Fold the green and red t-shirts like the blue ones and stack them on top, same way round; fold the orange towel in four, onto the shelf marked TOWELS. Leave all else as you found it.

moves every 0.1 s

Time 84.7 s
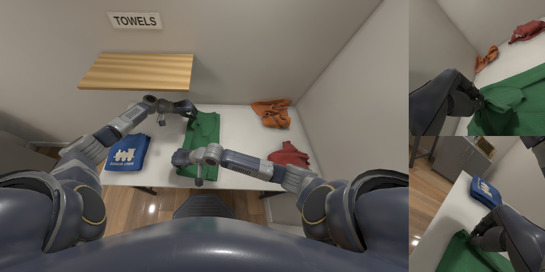C560 R469662301478597504404477517000t514541625i518554626m502549626r488547622l473549609e580619275 L486651366544589511413546479000t515460625i521448626m504453626r488453622l472451609e407599291 E500560

R513499497501500506500 L523512497499503507500
R512500497501500506500 L522512497499504508500e515491518
R512502498501500505500 L522513497498504509500e517489519
R511505497501499505500 L522514497498504509500e520490519
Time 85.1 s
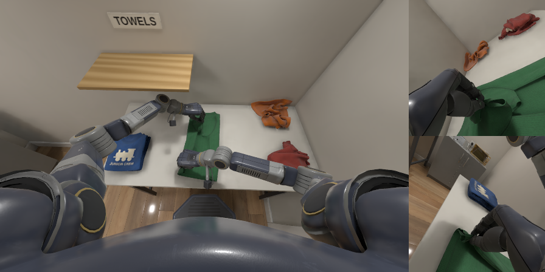C560 R474662300469595506406469517000t514541625i518554626m502549626r488547621l473549609e588616273 L495657365534594506408535483000t515460625i521448626m504453626r488453622l472451609e413596299 E500560

R511507497501499505500 L521515496499504509500
R510508497500500505500 L520515497499504509500
R509508498500500505500 L518514497499503509500
R507507499501500504500 L514510497500502507500
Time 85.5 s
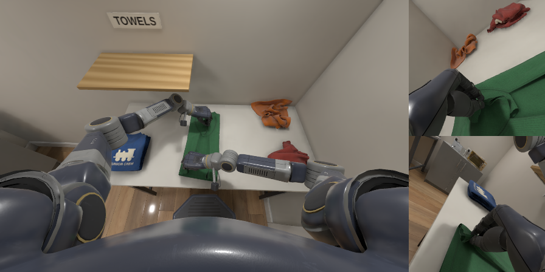C560 R478665299462592506409462516000t514541625i518554626m502549626r488547621l473549609e594609277 L503663364521598502403521488000t515460625i521448626m504453626r488453622l472451609e423593305 E500560

R505504499 L508507498500502504500
R502502498 L504504498
hold
L500499499
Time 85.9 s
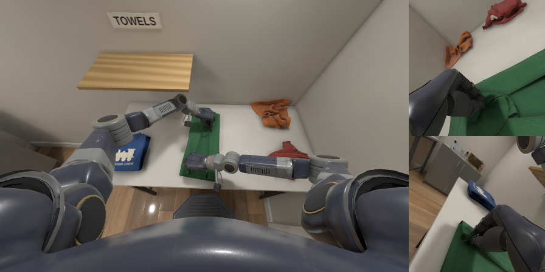C560 R479667299461592507410460516000t514541625i518554626m502549626r488547621l473549609e595607280 L505666364518598502402518490000t515460625i521448626m504453626r488453622l472451609e426593307 E500560

hold
R500499499500501501500
hold
R500500499500500500500
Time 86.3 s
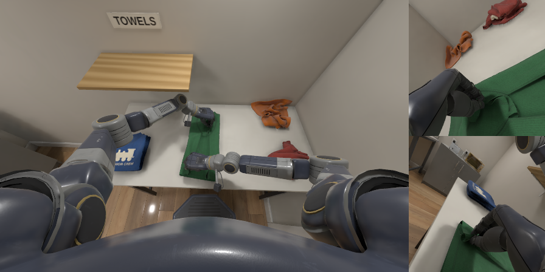C560 R479667299460591507410459516000t514541625i518554626m502549626r488547621l473549609e595607279 L505666364518598502402518490000t515460625i521448626m504453626r488453622l472451609e426593307 E500560

hold
hold
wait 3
L499499499
hold
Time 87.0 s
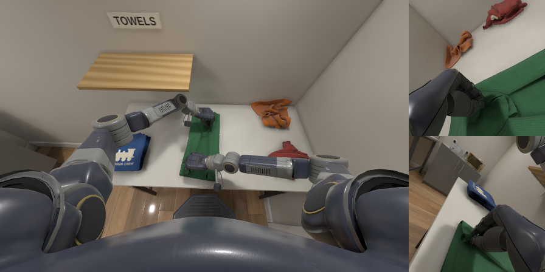C560 R479667300460591507410459516000t514541625i518554626m502549626r488547621l473549609e595606280 L505666364518598502402518490000t515460625i521448626m504453626r488453622l472451609e426593307 E500560

hold
hold
hold
L500500499500500501500
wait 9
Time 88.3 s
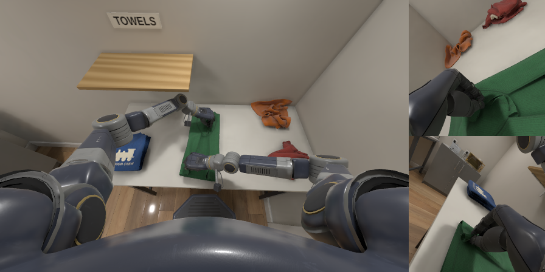C560 R479667299460591507410459516000t514541625i518554626m502549626r488547621l473549609e595606280 L505666364517599502402517490000t515460625i521448626m504453626r488453622l472451609e426592307 E500560

Rt503526489i501485494m503493496r499502500l499502501 Lt505460477i498522489m501510494r500498500l500498501
R501499498t502510495i502496497m502502498r499507501l498508501 Lt502480490i499506497m500498498r499492500l499492501
R502499498t501492498i503512500m501513499r499517501l500514501 L500499498t500505498i500491499m499487501r499484500l500482501
R503499499t500485499i502513499m501514499r500514500l500517500 Lt499515500i500485500m498485500r500482500l501485500
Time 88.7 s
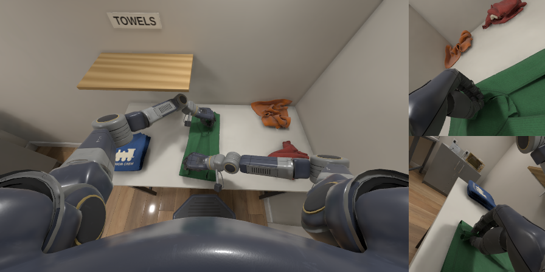C560 R480667299460591507410459516003t515540624i520559626m503556625r487558622l471559610e596606280 L505666364517599502402517490000t516458623i521443626m504445626r487442622l471439610e426592307 E500560

R503500499t500482500i501513500m501516500r501509499 L501498499t498519500i500485499m499485499r501488500l501488499
R503500498t500489500i500506499m501509500r501507499l501506499 Lt499514501i500491499m500489499r501493500l501494499
R504499498t500496500i500501500m500504500l501504499 Lt500505500i500498499m500495499
R504498498 L501499499i500501500m500499500
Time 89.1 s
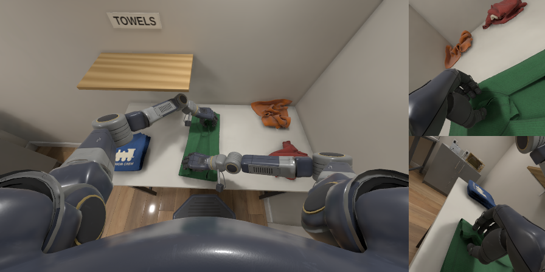C560 R481666299460591507410459516027t515526624i521568625m504568625r488567621l473569609e597604281 L505665364517599502402517490028t515475624i521431625m504432625r488432622l472431609e426592307 E500560

R503497498m500499500l500502500 Lt500499500
R502497498t500501500 L502499499i500501500
R502497498 L502499499i500501500
R503497498 L503498499
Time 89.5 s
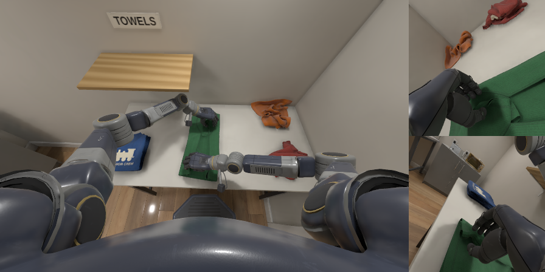C560 R483665299460591507410459516026t515526624i521568625m504567625r488568621l472570609e598603281 L506665364517599502402517490027t515474624i521433625m504433625r488432622l473430609e427592307 E500560

R504497499 L504498499500499500500
R505498499 L506499498
R507499498 L508499497500499500500
R508499498 L510499498500498500500
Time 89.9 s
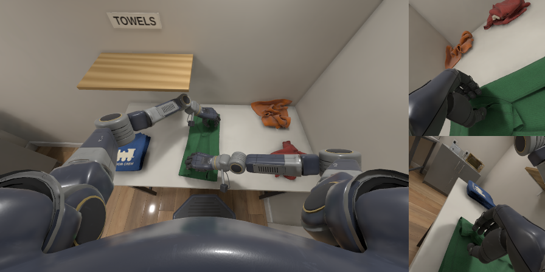C560 R485665299460591507410459516026t515526624i521568625m504567625r488568621l472570609e600600282 L510665364517599502402517488026t515474624i521433625m504433625r488432622l473430609e428592308 E500560

R509499498 L512498498
R509499497 L513498497500498500500e508497503
R510499497 L512498498e507497503
R511499498 L511498498501498499500e507500503
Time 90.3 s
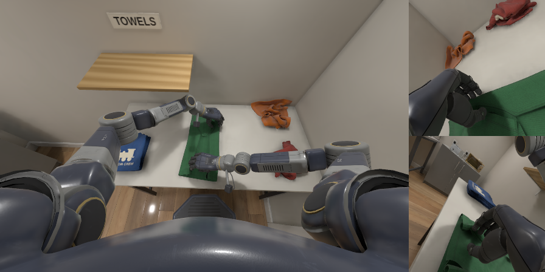C560 R490665298460591507410459516026t515526624i521568625m504567625r488568621l472570609e602594286 L515665363517599502403517485026t515474624i521433625m504433625r488432622l473430609e431591309 E500560

R511499498 L509498497e504500501
R510499498 L508498497500498500500
R510499497500502498500 L505498497500495499500
R510496496499503497500 L503496496501492497500
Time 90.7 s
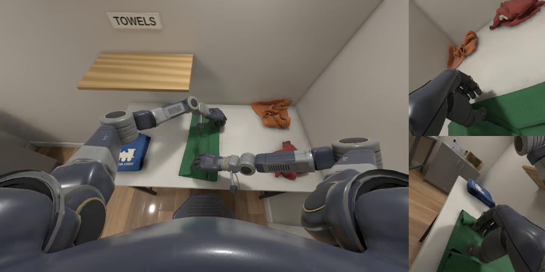C560 R495664297462592507410461518026t515526624i521568625m504567625r488568621l472570609e605590286 L518664362518598504404519480026t515474624i521433625m504433625r488432622l473430609e431591309 E500560

R509492495499504496500e515528443 L501492495502490496500
R508488496499505495500e509537428 L501488494502489496500
R509484497499506495500e501529438 L501485494502488496500
R511483498498507494500e498517457 L501483493502487495500
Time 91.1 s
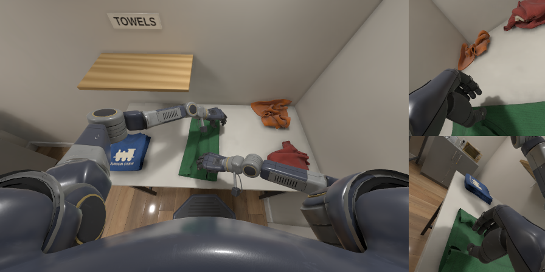C560 R499659297469595509409468526026t515526624i521568625m504567625r488568621l472570609e609602260 L519659361523597510410525464026t515474624i521433625m504433625r488432622l473430609e424588309 E500560

R510484499498506494500 L500484494502488495500
R508485499499505495500 L500486494501490496500
R506489498499504497500 L500489495500493497500
R503493498 L500492496500496498500
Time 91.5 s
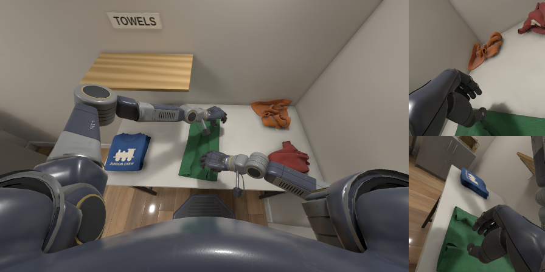C560 R503654296475596509409474533026t515526624i521568625m504567625r488568621l472570609e608605250 L519654359527595515417531453026t515474624i521433625m504433625r488432622l473430609e424571314 E500560

R501496498500501499500
R500499499
hold
hold
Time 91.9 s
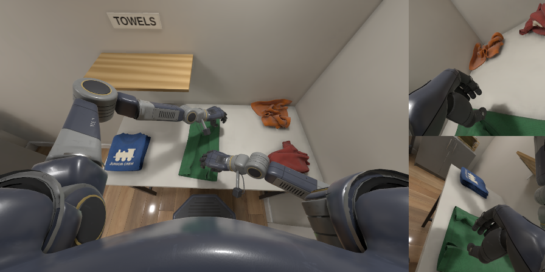C560 R503653296476597509409474534026t515526624i521568625m504567625r488568621l472570609e608605249 L519653359527595515418531453026t515474624i521433625m504433625r488432622l473430609e425568315 E500560

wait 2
L500499498
L503499495500501499500
L508499489499502498500
L513499483497503497500
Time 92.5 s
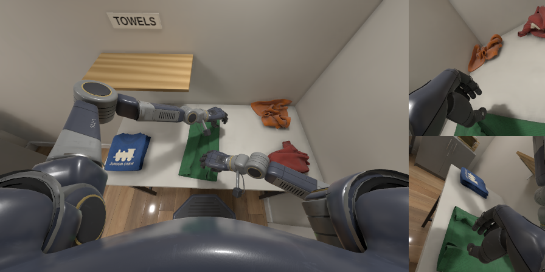C560 R503653296476597509409474533026t515526624i521568625m504567625r488568621l472570609e608605249 L521653357528595514417532454026t515474624i521433625m504433625r488432622l473430609e425569315 E500560

L519497478496504496500
L522494475496505495500e497526492
L525491473496506494500e495533488
L525488474497505493500e496538485
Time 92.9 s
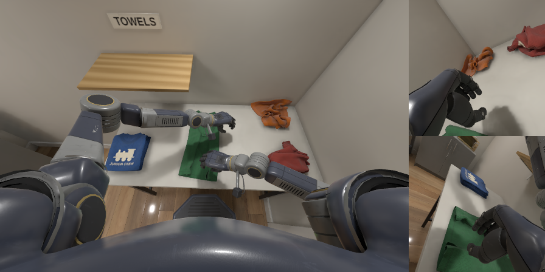C560 R503653296476597509409474533026t515526624i521568625m504567625r488568621l472570609e608605249 L531651347536593506416535458026t515474624i521433625m504433625r488432622l473430609e423579312 E500560

L523484477498504492500e496541481
L519480482498502492500e497543477
L514478489499499492500e500543474
L507478497500497493500e502543470
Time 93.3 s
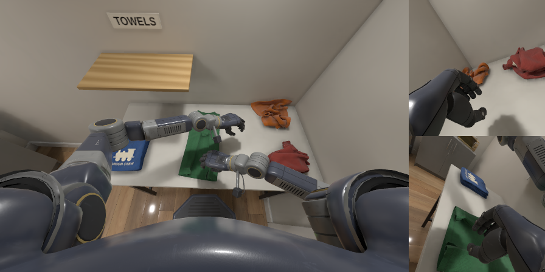C560 R503653296476597509409474533026t515526624i521568625m504567625r488568621l472570609e608605249 L540643340547588503420543459026t515474624i521433625m504433625r488432622l473430609e423597303 E500560

L498481506500494494500e504542467
L488485515500490496500e506539464
L479489520500487498500e509536462
L468496524499484500500e511532460
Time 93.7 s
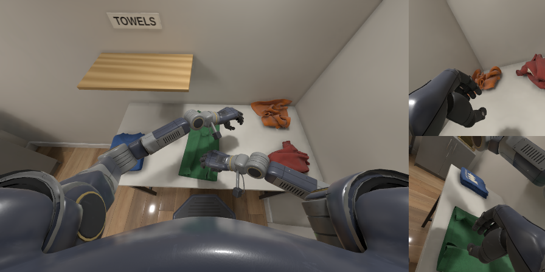C560 R503653296476597509409474533026t515526624i521568625m504567625r488568621l472570609e608605249 L536636346551586509429548449026t515474624i521433625m504433625r488432622l473430609e425614287 E500560

L459504525498482502500e512528460
L451511524496481504500e513524461
L446517520494480505500e514520463
L444521514493481506500e514516466
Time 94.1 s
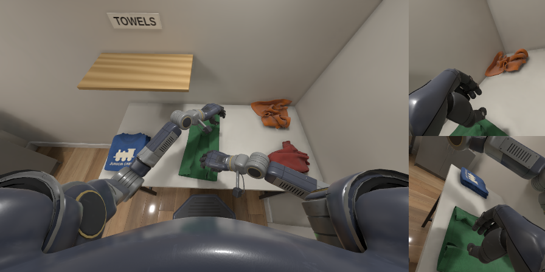C560 R503653296476597509409474533026t515526624i521568625m504567625r488568621l472570609e608605249 L515641356543589517444541428026t515474624i521433625m504433625r488432622l473430609e431625270 E500560

L445524508493482506500e513512469
L448524503492483506500e512509473
L454523499492485506500e511506477
L462519496493488505500e509505482
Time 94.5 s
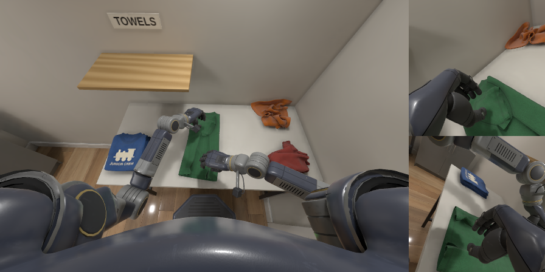C560 R503653297476597509409474533026t515526624i521568625m504567625r488568621l472570609e608605249 L492652358531594515462527411026t515474624i521433625m504433625r488432622l473430609e437630258 E500560

L472514495495491504500
L482509496497495503500
L492504497
hold
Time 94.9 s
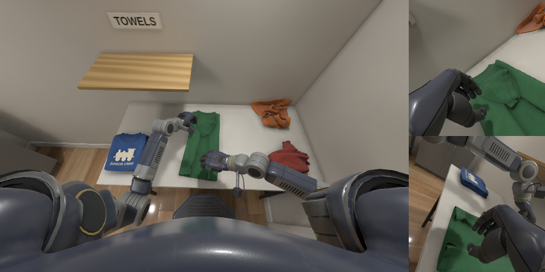C560 R503653297476597509409474533026t515526624i521568625m504567625r488568621l472570609e608605249 L483657356526596513469521407026t515474624i521433625m504433625r488432622l473430609e439630253 E500560

L500499499500500500500
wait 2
R499499500
R499498503501500500500
R499497508502501500500
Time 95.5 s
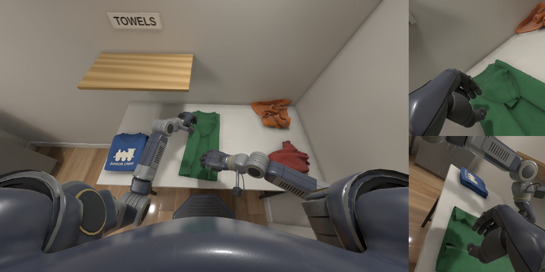C560 R503653297476597509409474533026t515526624i521568625m504567625r488568621l472570609e608605250 L483657356526596513469521407026t515474624i521433625m504433625r488432622l473430609e439630253 E500560

R499494515504502500500
R498492522505503500500
R498490527506503501500e490510504
R499487531506504501500e488512504
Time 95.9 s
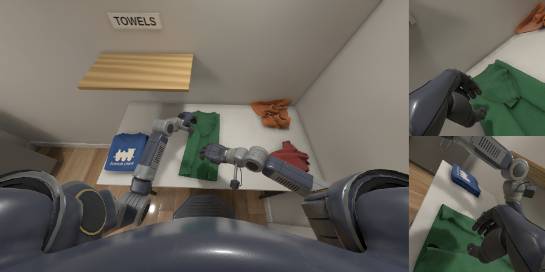C560 R503650305476596515411472535026t515526624i521568625m504567625r488568621l472570609e605608251 L483657356526596513469521407026t515474624i521433625m504433625r488432622l473430609e439630254 E500560

R500484536507506501500e486513505
R501482539507507501500e484514506
R503480541507508501500e481515506
R506478542507509502500e479515505
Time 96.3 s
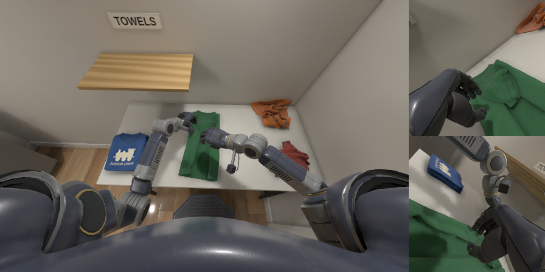C560 R503642324476593528415466541026t515526624i521568625m504567625r488568621l472570609e598614254 L483657356526596513469521407026t515474624i521433625m504433625r488432622l473430609e439630253 E500560

R510478542506511503500e478516504
R513480540504512503500e476516503
R517482538503512503500e474516502
R521485535501513504500e473515500
